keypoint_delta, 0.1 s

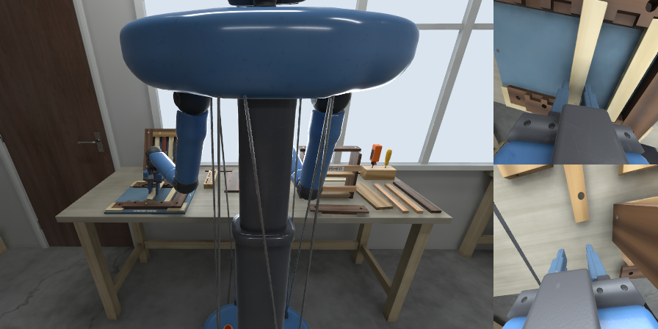R 195 567 1095, 0 100 0, 100 0 0, 40. L -502 597 1061, -17 99 2, 99 17 -1, 27. Base. Camera 648, 0 38 92, 100 0 0

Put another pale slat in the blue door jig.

L500503499473496501526505500 B500500500
